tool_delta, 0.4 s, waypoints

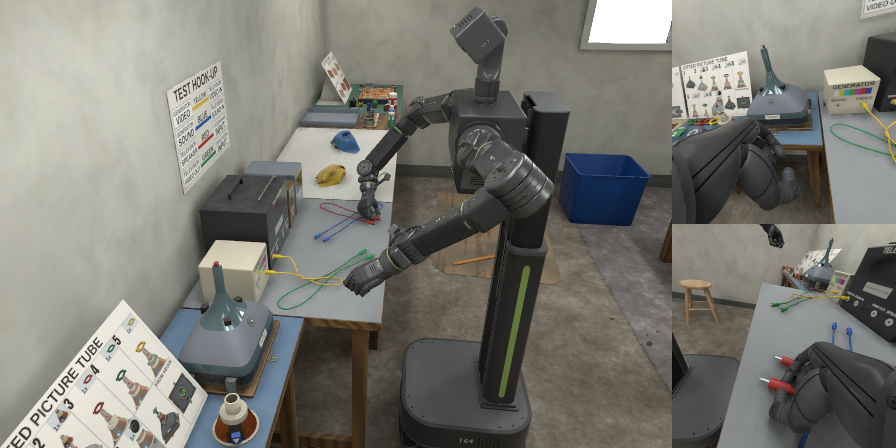R 140 913 1690, 39 88 -26, -54 0 -84, 2, tips 15 28 89, 16 48 90, 5 37 54, -8 34 49, -18 33 44. L 48 748 1040, -17 88 43, 93 0 37, 8, tips 15 -25 91, 15 -54 92, 5 -36 62, -9 -34 55, -18 -32 50. Base. Camera 911, -1 48 88, 100 1 0

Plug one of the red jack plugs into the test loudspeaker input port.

R505499490499500505498t500505498i501496498m500501499r500501499l500501499 L500500500t500500500i500500500m500500500r500500500l500500500 B500500500
